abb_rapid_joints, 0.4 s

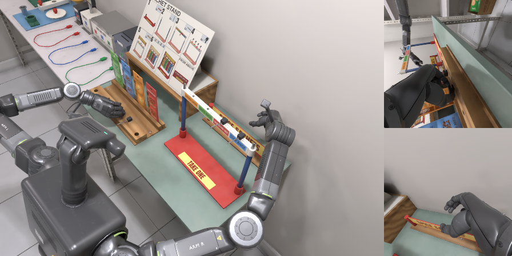R joints 119 34 -85 57 108 -53 42, 744 -148 203, 5 71 -71, 100 -8 -1, 36, tips 15 21 124, 24 72 125, 7 72 125, -10 40 66, -22 39 59. L joints 83 103 -71 119 142 -37 -125, 472 366 48, 82 -6 -57, 8 100 0, 8, tips 16 -30 124, 16 -61 126, 6 -44 74, -10 -40 66, -22 -39 59. Torso joints 129. Base. Camera 13 -479 1003, 49 44 -75, 71 -70 5
T_ROB_R: MoveAbsJ [118.9,33.8,-85.4,57.0,108.5,-53.4,41.6], vmax, fine, tool0;
T_ROB_R: g_MoveTo 36.1;
T_ROB_R: Set_thumb [14.8,21.1,124.4];
T_ROB_R: Set_index [23.9,72.1,125.2];
T_ROB_R: Set_middle [6.7,72.3,125.0];
T_ROB_R: Set_ring [-10.1,40.2,65.8];
T_ROB_R: Set_little [-21.8,39.0,59.4];
T_ROB_L: MoveAbsJ [82.7,103.0,-71.4,118.7,141.7,-37.0,-125.1], vmax, fine, tool0;
T_ROB_L: g_MoveTo 7.9;
T_ROB_L: Set_thumb [15.5,-29.6,124.3];
T_ROB_L: Set_index [15.6,-61.5,125.6];
T_ROB_L: Set_middle [6.1,-43.5,73.9];
T_ROB_L: Set_ring [-9.7,-40.1,66.0];
T_ROB_L: Set_little [-21.6,-39.1,59.3];
Set_torso [128.9];
Set_base [0.0,0.0,0.0];

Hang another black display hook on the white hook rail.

T_ROB_R: Set_thumb [14.7,21.1,124.4];
T_ROB_R: Set_index [23.8,71.4,125.2];
T_ROB_R: Set_middle [6.6,71.9,125.0];
T_ROB_R: Set_ring [-10.2,40.1,65.8];
T_ROB_R: Set_little [-21.5,39.1,59.4];
T_ROB_L: MoveAbsJ [82.8,103.0,-71.5,118.5,141.8,-37.0,-125.4], vmax, fine, tool0;
T_ROB_L: g_MoveTo 0.0;
T_ROB_L: Set_thumb [15.3,-34.9,123.0];
T_ROB_L: Set_index [16.1,-55.2,124.0];
T_ROB_L: Set_middle [5.8,-43.6,73.3];
T_ROB_L: Set_ring [-9.7,-40.2,65.1];
T_ROB_L: Set_little [-21.5,-39.1,59.3];
Set_base [-0.1,0.1,0.0];
